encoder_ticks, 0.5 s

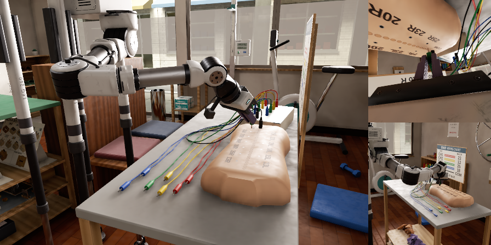R joints 82 77 -94 116 -84 52 152, 728 -38 888, 38 58 -72, -83 56 1, 11. Torso joints 647. Base. Camera 847 -860 1130, -37 88 -30, 92 38 -3
2978,2919,979,3364,1090,2640,3779,11,647,0,0,2048

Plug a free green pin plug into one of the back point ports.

2986,2901,961,3359,1082,2628,3760,0,647,0,0,2048
